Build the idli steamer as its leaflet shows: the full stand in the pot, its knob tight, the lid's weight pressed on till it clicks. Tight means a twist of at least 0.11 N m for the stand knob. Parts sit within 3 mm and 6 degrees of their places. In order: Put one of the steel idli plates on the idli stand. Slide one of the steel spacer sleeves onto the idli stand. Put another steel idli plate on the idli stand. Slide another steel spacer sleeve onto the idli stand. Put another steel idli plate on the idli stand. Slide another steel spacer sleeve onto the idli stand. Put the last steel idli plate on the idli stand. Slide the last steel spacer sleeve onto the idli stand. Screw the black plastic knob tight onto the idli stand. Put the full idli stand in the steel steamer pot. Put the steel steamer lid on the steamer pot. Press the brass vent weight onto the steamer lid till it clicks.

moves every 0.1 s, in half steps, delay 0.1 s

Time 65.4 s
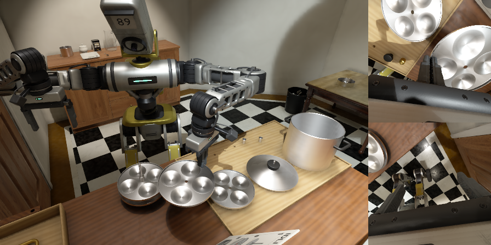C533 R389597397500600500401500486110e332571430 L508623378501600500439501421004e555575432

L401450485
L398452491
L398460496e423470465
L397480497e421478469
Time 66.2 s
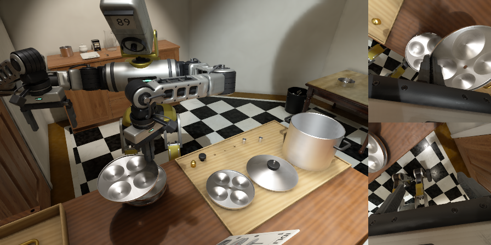C533 R389598397500600500401500486110e332572430 L467614374501600500439500421004e525568416

L498514501
hold
hold
L504500531498498501500
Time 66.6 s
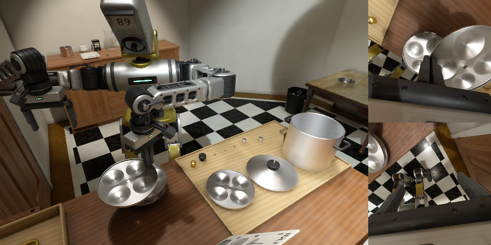C533 R389597397500600500401500486110e332572430 L466617375500600500439500421004e525570416

L507500565497498502500
L512500586495500503500
L514502589496498505500
L510506575e542496520
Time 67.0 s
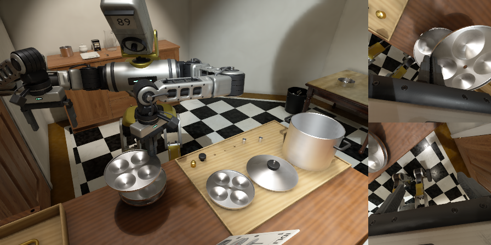C533 R389597397500600500401500486110e332572430 L468618388499600497439497421004e533570418

L507508553
L503514529500500500500
L502518513
L501518504
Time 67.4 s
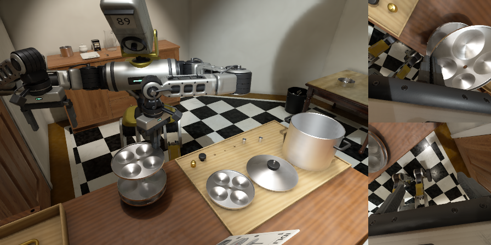C533 R389597397500600500401500486110e332571430 L469620398497600496440495420004e539570421

L500518500
L500516500
L500514500
L500508500
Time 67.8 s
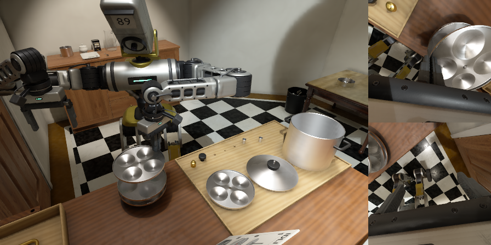C533 R389597397500600500401500486110e332571430 L469624399498600496440496420004e539572421

hold
hold
L500522500
L500546500
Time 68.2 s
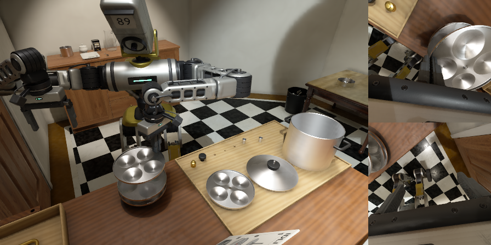C533 R389597397500600500401500486110e332571430 L469625398497600496440495420004e539573421

L500556500
L500550500
L500536500
L500522500498500501514
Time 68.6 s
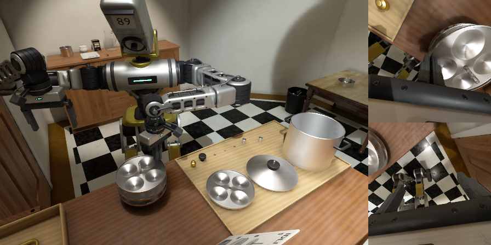C533 R389597397500600500401500486110e332571430 L469636399498600497440496420004e539578420

L500508500
L500502500500500500500
hold
hold
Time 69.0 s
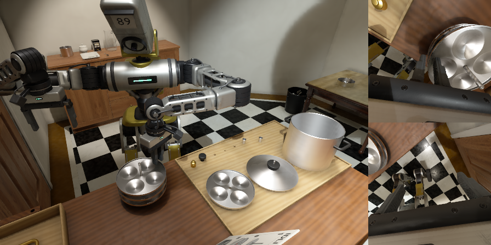C533 R389597397500600500401500486110e332571430 L469638398497600496440495420018e540580420

hold
L512464507500500500514
L529432514e529458522
L559442530
L585472544502500499500
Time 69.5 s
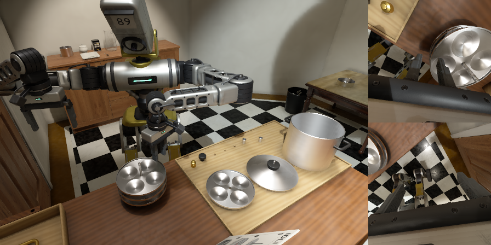C533 R389598397500600500401500486110e332572430 L472631400497600496440495420032e542576422

L597496551
L599510554
L599520554503500498500
L599524551
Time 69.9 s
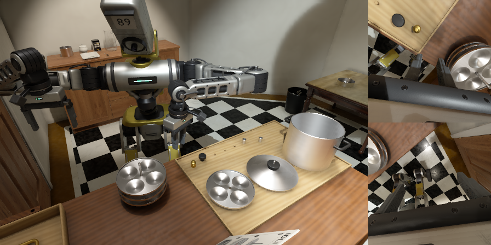C533 R389597397500600500401500486110e332572430 L491628410497600496440495420032e560576437

L599524551
L598524553502500499500
L598524553503500498500
L597524551
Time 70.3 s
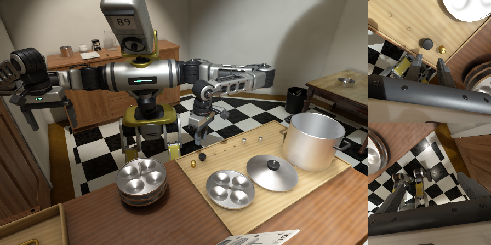C533 R389597397500600500401500486110e332572430 L512633421498600497440497420032e574581461

L597524551
L599522551
L598522553502500499500
L597522551502500496500
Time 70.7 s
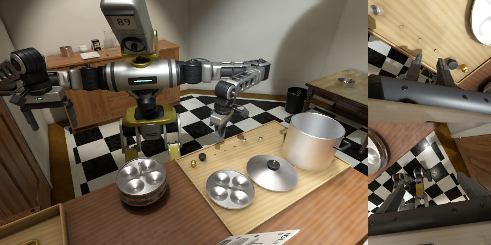C533 R389597397500600500401500486110e332572430 L533638432498600498440498420032e578584490

Re500498500 L597522551e475510603
L595522549
L581520542502500499500
L563514533
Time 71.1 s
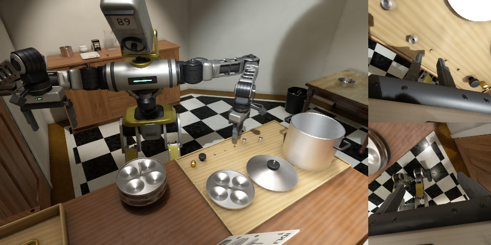C533 R389597397500600500401500486110e332571430 L554643443499600499440499420032e573586513

L533506517
L511502505
hold
hold
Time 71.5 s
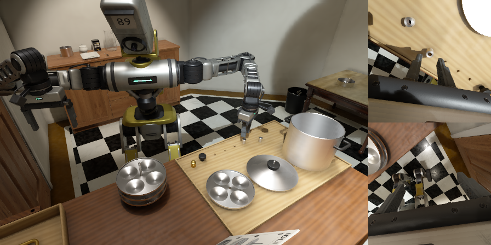C533 R389597397500600500401500486110e332571430 L562645448500600500440500420032e570586520

L500518500
L499536498
L499540498
L500534500
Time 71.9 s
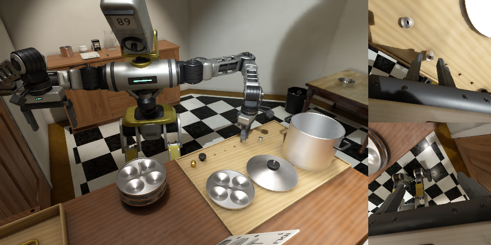C533 R389597397500600500401500486110e332571430 L562650448500600500440500420032e571585519

L500526500e499506496
L500518500
hold
hold
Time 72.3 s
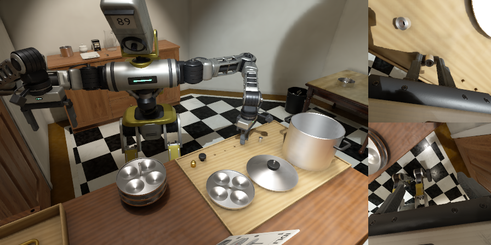C533 R389597397500600500401500486110e332571430 L562655448500600500440500420032e571586518

hold
L500500500500500500468
hold
hold
hold
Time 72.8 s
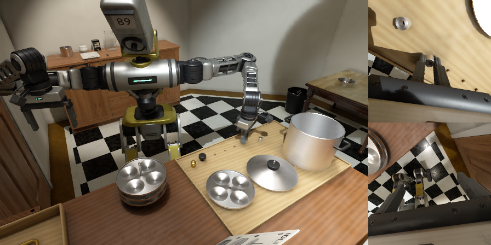C533 R389597397500600500401500486110e332571430 L562655448500600500440500420017e571586518

L500494500
L500480500
L486468493
L463460477
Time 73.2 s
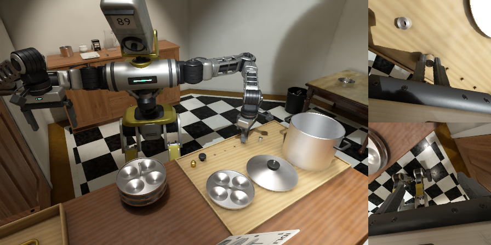C533 R389597397500600500401500486110e332571430 L562653448500600500440500420017e571586518

L440458461
L423460450
L416464446
L414468444
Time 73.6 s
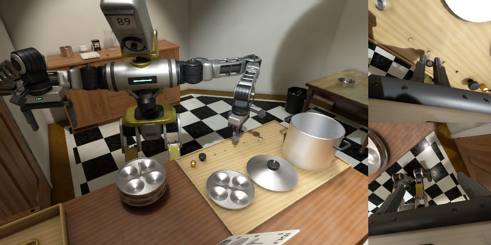C533 R389597397500600500401500486110e332571430 L548643439501600500440500420017e575585508

L413468445
L413468445
L413468445
L414468444e481476378
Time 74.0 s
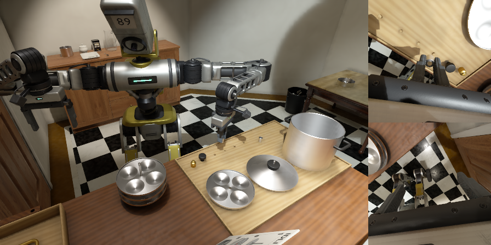C533 R389597397500600500401500486110e332571430 L529636427501600500440500420017e578584483

L413468442
L412468444
L413470445
L413468445
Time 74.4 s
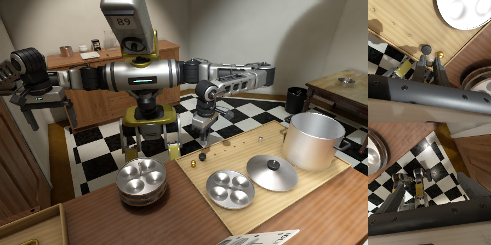C533 R389597397500600500401500486110e332571430 L511630415501600500440501420017e572579457

L413468445
L413468445e430472417
L414468444e428468428
L414468444
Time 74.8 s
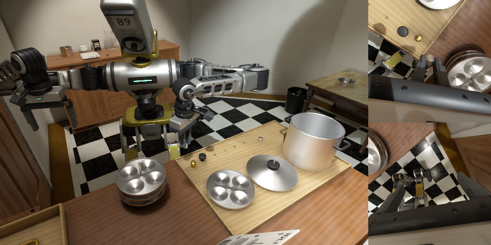C533 R389597397500600500401500486110e332571430 L494624404501600500440501420017e559573436

L412470444
L412472444
L412474444
L414478444
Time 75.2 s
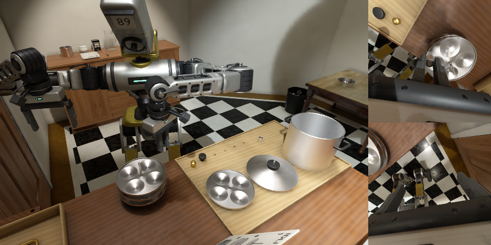C533 R389597397500600500401500486110e332571430 L473616391500600501440501420017e540569423

L423492450
L443510461
L467518476
hold
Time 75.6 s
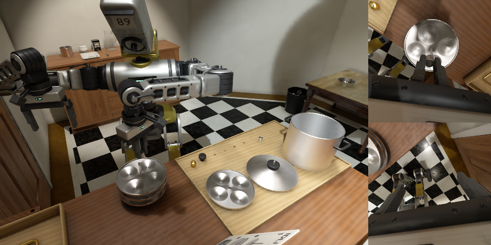C533 R389597397500600500401500486110e332571430 L458616381500600501440501420017e523568415

L499502498
hold
hold
L495508503
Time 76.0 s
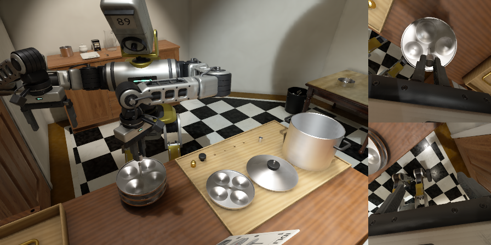C533 R389597397500600500401500486110e332571430 L458616381500600500440500420017e521569415

L491516508
L491520508
L495520503e500502500
L498520501
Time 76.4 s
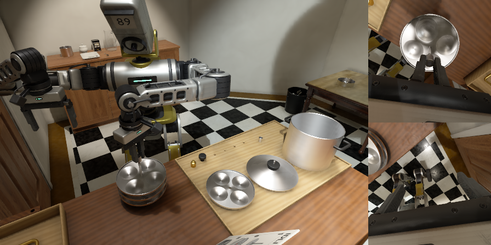C533 R389597397500600500401500486110e332571430 L456620382500600500440500420017e521570414

L500518500
L500512500
hold
hold
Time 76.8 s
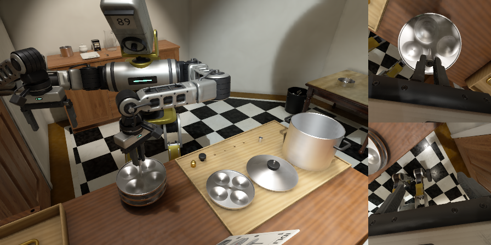C533 R389597397500600500401500486110e332571430 L456623382500600500440500420017e521571414

L500500500
L500504500
L500524500
L500546500
L500554500
L500550500
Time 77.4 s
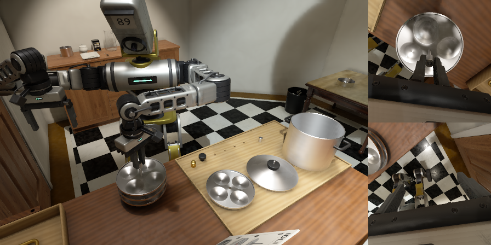C533 R389597397500600500401500486110e332571430 L456626382500600500440500420017e521573414

L500536500
L500522500500500500515
L500510500
L500504500
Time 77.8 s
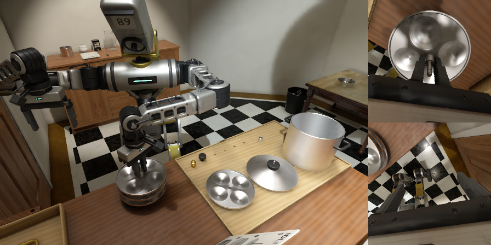C533 R389597397500600500401500486110e332571430 L456636382500600500440500420032e521578413

hold
hold
hold
L529484486500498500500
L562470473500496500500
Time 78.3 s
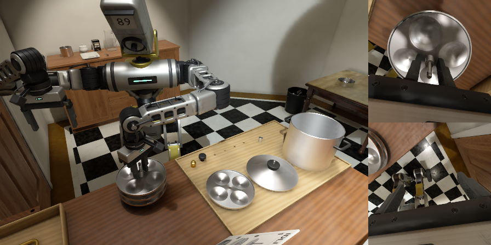C533 R389597397500600500401500486110e332571430 L456636382500600500440500420032e521578413

L586472481500492500500e562484521
L595486499500488500486e575486529
L600496513500486500500
L598504521500488500500
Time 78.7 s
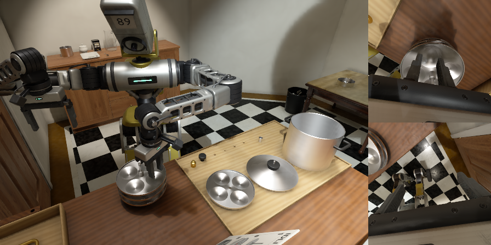C533 R389597397500600500401500486110e332571430 L470632379500600500444500417031e533575418

L597510526500488500500
L597512529500488500500
L596514532502486499500
L594514533502486499500e566504562
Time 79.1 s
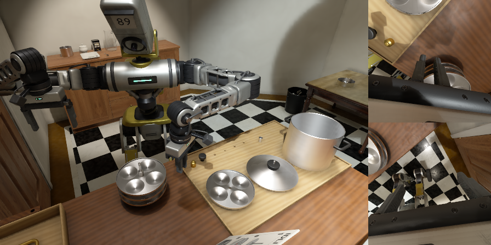C533 R389597397500600500401500486110e332571430 L491633383500600499452499412018e551577428

L594514533500488500500e563502569
L593514531500488500500
L594516533502488499500
L594520533502488499500
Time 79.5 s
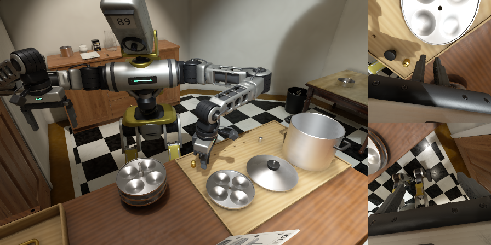C533 R389598397500600500401500486110e332571430 L511636391499600499460499408018e565578443

L592524533500486500500
L585530530500488500500
L563536523502490499500
L541536514501492497500
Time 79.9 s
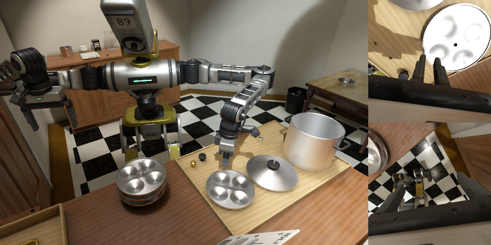C533 R389597397500600500401500486110e332571430 L533641398499600500470499405018e573582459

L521522506
hold
L500500500
hold
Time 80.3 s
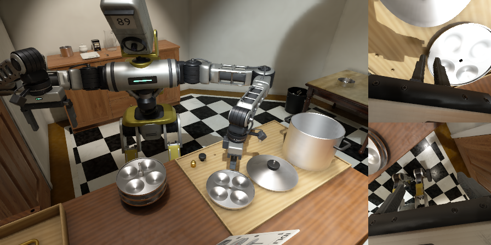C533 R389597397500600500401500486110e332571430 L539646400500600500474500404018e575584462

L500502500
L498516501
L499530503501498502500
L499532503
L500526500e502500499
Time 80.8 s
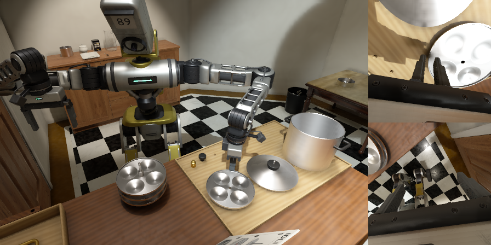C533 R389597397500600500401500486110e332571430 L539649401500600500474500403018e575585462

L500518500
L501510497
hold
L500502500
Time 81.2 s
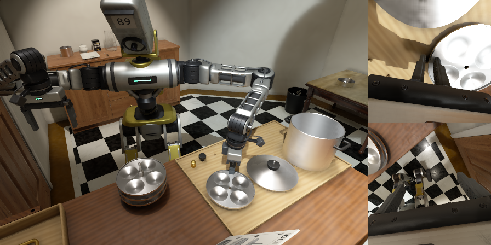C533 R389597397500600500401500486110e332571430 L539653401500600500474500403018e574585462

L498500501500500500482
hold
L500502500
hold
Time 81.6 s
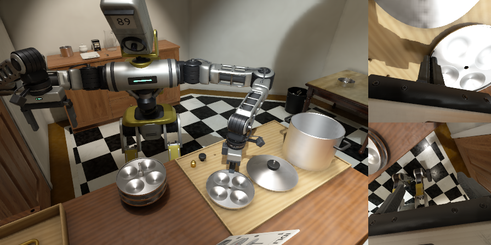C533 R389597397500600500401500486110e332571430 L539654401500600500475500403004e574585462

L500498500
L500488500
L499470498
L496446498
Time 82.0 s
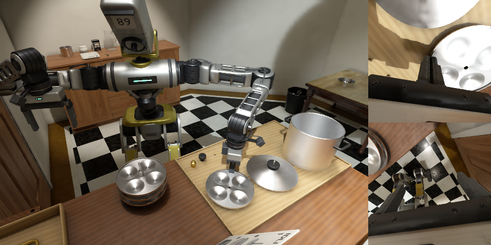C533 R389597397500600500401500486110e332571430 L539653401500600501474501403004e574585462

L491428494
L471422481
L449426467
L432440456e468468435
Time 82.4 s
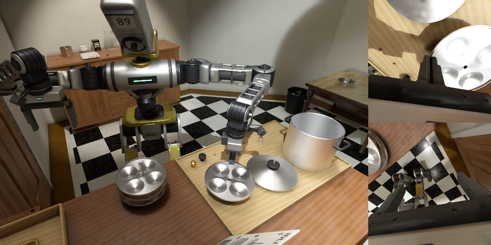C533 R389597397500600500401500486110e332571430 L536639399500600500475500403004e574581460

L423452453
L417462452
L414466454
L412468458
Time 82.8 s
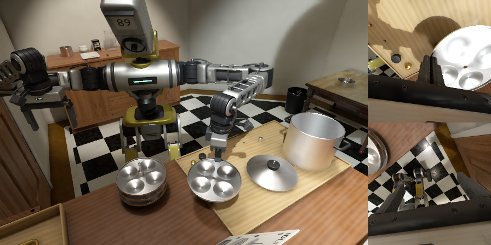C533 R389597397500600500401500486110e332572430 L520628389500600501474501403004e565576445

L409468465
L406468474
L405468480e439476452
L405468487e434474455
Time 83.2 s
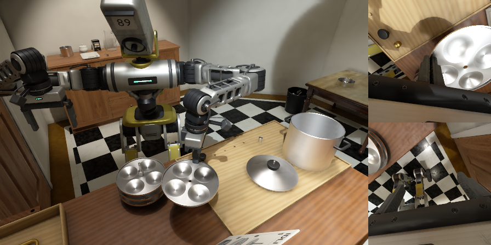C533 R389597397500600500401500486110e332572430 L501621381500600501474501403004e552572431

L403470492498502501500e432476459
L401474496
L404482497
L427502498
